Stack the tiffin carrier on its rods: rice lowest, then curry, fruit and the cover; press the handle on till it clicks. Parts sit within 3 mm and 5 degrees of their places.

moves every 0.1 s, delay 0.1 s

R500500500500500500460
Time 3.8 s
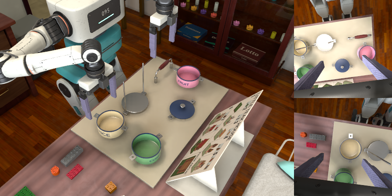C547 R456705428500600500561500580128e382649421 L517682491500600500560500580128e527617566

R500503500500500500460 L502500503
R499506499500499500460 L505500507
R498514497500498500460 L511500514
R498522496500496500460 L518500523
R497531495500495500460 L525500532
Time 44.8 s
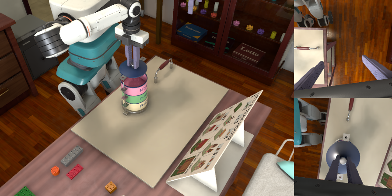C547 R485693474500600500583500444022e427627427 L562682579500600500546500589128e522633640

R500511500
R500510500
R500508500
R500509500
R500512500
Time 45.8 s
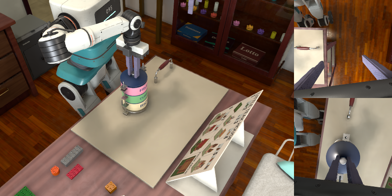C547 R485705474500600500583500444022e429631425 L562682579500600500546500589128e522633640

R500501501
hold
hold
hold
R500495500
R500489500
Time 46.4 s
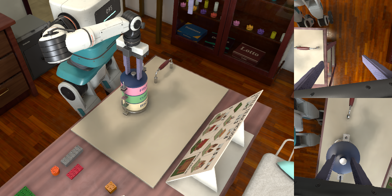C547 R485706474500600500582500443050e429631425 L562682579500600500546500589128e522633640

R500483500
R500481500
R504487506
R509495513
R516503523
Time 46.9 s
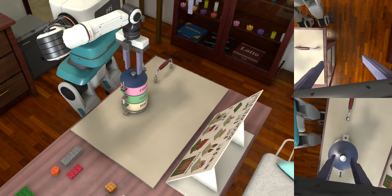C547 R486698475500600500582500443050e429628426 L562682579500600500546500589128e522633640

R523509531500501500500e533492519
R527514537e540493525
R528516540500501499500e542497528
R529517541500501499500e541501530
R529517541501501499500e540504533
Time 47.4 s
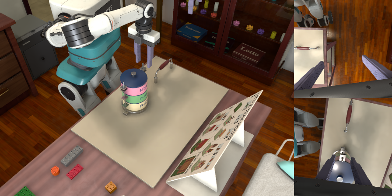C547 R498703492499600499582500442050e448625438 L562682579500600500546500589128e522633640

R530518541501501499500e537506534
R530519541501501499500
R529521540
R528522538500501499500
R524522533500502499500
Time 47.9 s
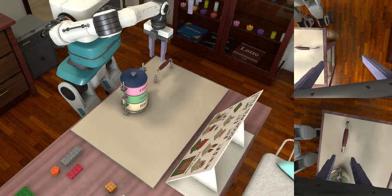C547 R514713514499600500581500441050e468630457 L562682579500600500546500589128e522633640

R519522526
R512518515
R506513506
R502506502
hold
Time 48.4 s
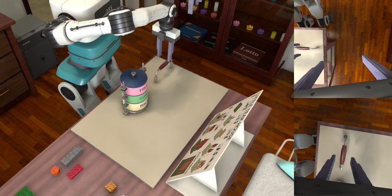C547 R523724526500600499580500440050e477637470 L562682579500600500546500589128e522633640

hold
R500500499
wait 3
R500500499
hold
hold
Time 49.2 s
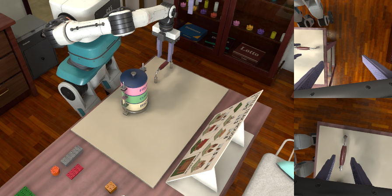C547 R523724526500600500580500440050e477637469 L562682579500600500546500589128e522633640

hold
R500504500
R500509500
R500517501
R501522501
R500522501
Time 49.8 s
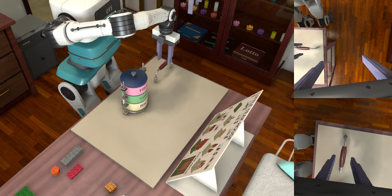C547 R523729526500600500580500440050e478639469 L562682579500600500546500589128e522633640

R500520500
R500515500
R501510500
R500505500
hold
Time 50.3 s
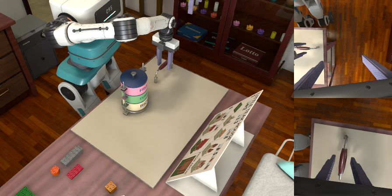C547 R523738526500600500580500440050e480644470 L562682579500600500546500589128e522633640

hold
R500500500500500500460
R500500500500500501460
R500500500500500501460
hold
R500500500500500499460
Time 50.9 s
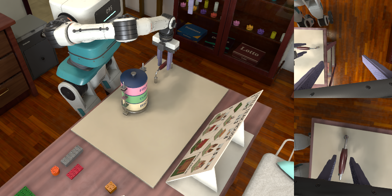C547 R523738526499600500580500440033e480645470 L562682579500600500546500589128e522633640

R500500500500501499477
hold
hold
R500495500
R500487500e497491499
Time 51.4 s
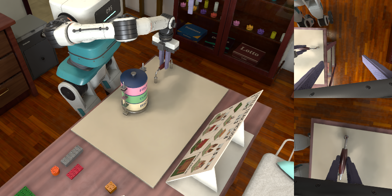C547 R523738526500600499579500439020e480644470 L562682579500600500546500589128e522633640

R500475499e495485498
R499465498500499500500e492481496
R496455494e489477492
R493450491500499501500e486475490
R492448488
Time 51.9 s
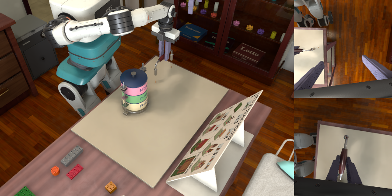C547 R522720524501600500580499440020e476636468 L562682579500600500546500589128e522633640

R490448487500499500500
R489449485500499500500
R487451482500499501500
R484455477500499501500
R480459472
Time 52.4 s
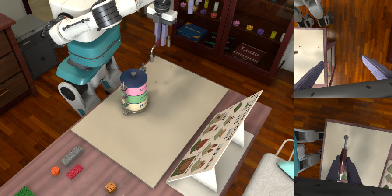C547 R515692516500600501581500441020e466623461 L562682579500600500546500589128e522633640

R476467466499499500500e470486475
R473476461e467491471
R471486458500499501500e466498467
R469493457500499501500
R469498456
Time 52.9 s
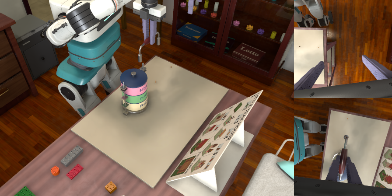C547 R501678496501600501582500443020e449618445 L562682579500600500546500589128e522633640

R469501456499499501500
R473505461
R477507468e470511480
R485508479
R492507489
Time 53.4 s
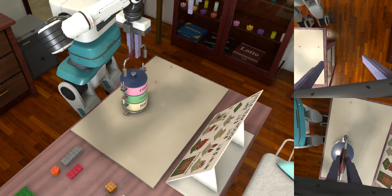C547 R487680476500600500583500444020e430624429 L562682579500600500546500589128e522633640

R498505496
R500502499500499500500
hold
R500500500500500500500
hold
R500503500
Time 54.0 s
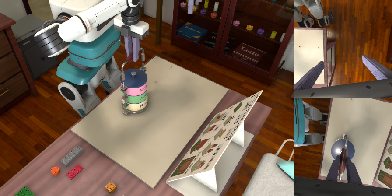C547 R485682474500600500583500444020e427626427 L562682579500600500546500589128e522633640

R500506500
R500508500
R501508500
R500507500
R500506500
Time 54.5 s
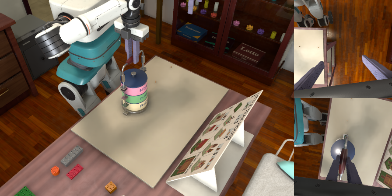C547 R486685474500600500583500444020e428627427 L562682579500600500546500589128e522633640

R500506500
R500505500
hold
R500501500
hold
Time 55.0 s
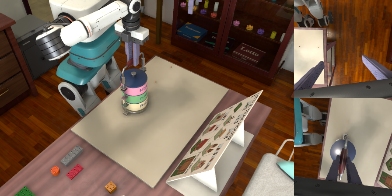C547 R485688474500600500583500444020e428628426 L562682579500600500546500589128e522633640

hold
R500503500
R500507500
R500511500
R500512500
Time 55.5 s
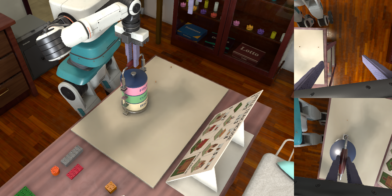C547 R485690474500600500583500444020e428629426 L562682579500600500546500589128e522633640

R500510500
R500507500
R500506500
R500509500
R500511499
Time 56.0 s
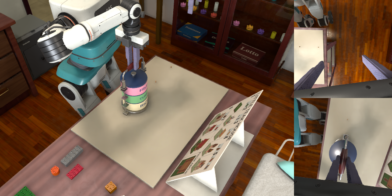C547 R485694474500600500583500444020e429630425 L562682579500600500546500589128e522633640

R500512499
R500513499
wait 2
R500509499e497501499
R500506499e497499500
R500502499
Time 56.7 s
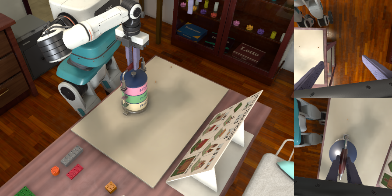C547 R485694474499600500583500444020e429630425 L562682579500600500546500589128e522633640

R500499499
hold
R500498499
hold
hold
R500499499500499499530
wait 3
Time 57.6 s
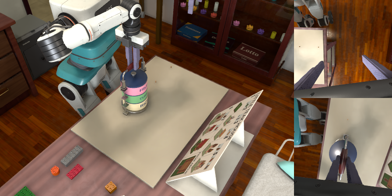C547 R485694474499600500583500444020e429630425 L562682579500600500546500589128e522633640

hold
hold
R500497500
R500493500
R500486500
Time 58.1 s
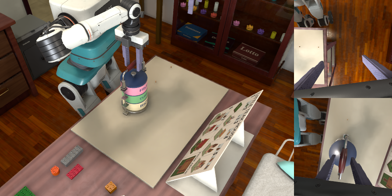C547 R485693474500600500583500445050e428630425 L562682579500600500546500589128e522633640

R500478500
R501472500
R500470500
R500475501
R500483500
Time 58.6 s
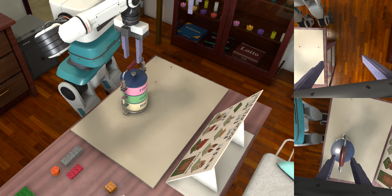C547 R486681474500600500583500445050e428626427 L562682579500600500546500589128e522633640

R500491500
hold
hold
hold
hold
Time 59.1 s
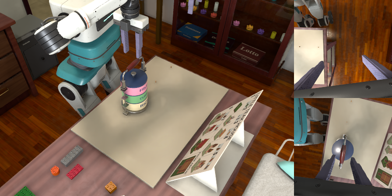C547 R485676474500600500583500445050e428624428 L562682579500600500546500589128e522633640

hold
hold
hold
hold
hold
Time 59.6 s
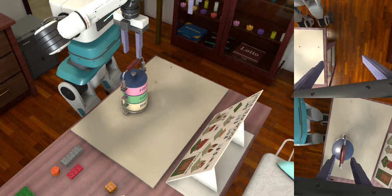C547 R486676474500600500583500445050e428624428 L562682579500600500546500589128e522633640

done
